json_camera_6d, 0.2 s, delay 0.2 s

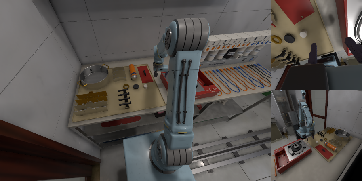R 152 -116 759, 0 64 77, 100 4 -3, 69. Base. Head -12 51. Camera 648, 0 -64 -77
{"arm": {"position": [0.152, -0.116, 0.759], "rotation": [0.051, -0.771, 0.635, 0.999, 0.042, -0.030], "gripper": 0.069}, "base": [0.000, 0.000, 0.000], "head": [-0.208, 0.882]}

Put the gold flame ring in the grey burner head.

{"arm": {"position": [0.056, -0.115, 0.759], "rotation": [0.050, -0.771, 0.635, 0.999, 0.042, -0.028], "gripper": 0.069}, "base": [0.000, 0.000, 0.000], "head": [-0.208, 0.882]}
